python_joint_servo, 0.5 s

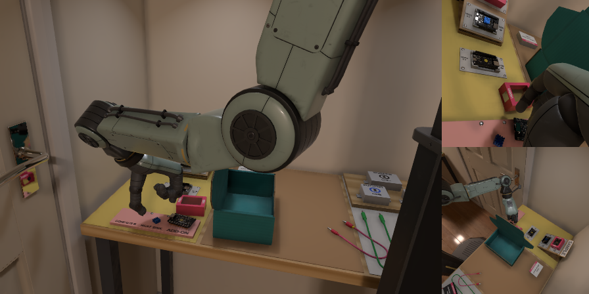R joints 35 9 76 -37 -94 105, 356 -350 57, 0 -2 -100, -76 -65 1, 42, tips 20 14 143, 19 98 146, 8 53 90, -13 48 79. Torso joints 836. Base. Camera 241 318 472, -4 -93 -37, -100 3 4
arm.servo_j([0.614, 0.156, 1.326, -0.638, -1.641, 1.828])
arm.gripper.move(0.042)
arm.move_thumb(0.020, 0.014, 0.143)
arm.move_index(0.019, 0.098, 0.146)
arm.move_middle(0.008, 0.053, 0.090)
arm.move_ring(-0.013, 0.048, 0.079)
torso.move(0.836)
base.move(0.000, 0.000, 0.000)

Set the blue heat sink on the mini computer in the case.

arm.servo_j([0.613, 0.162, 1.322, -0.621, -1.659, 1.834])
arm.gripper.move(0.041)
arm.move_thumb(0.020, 0.016, 0.139)
arm.move_index(0.020, 0.097, 0.141)
arm.move_ring(-0.013, 0.048, 0.080)
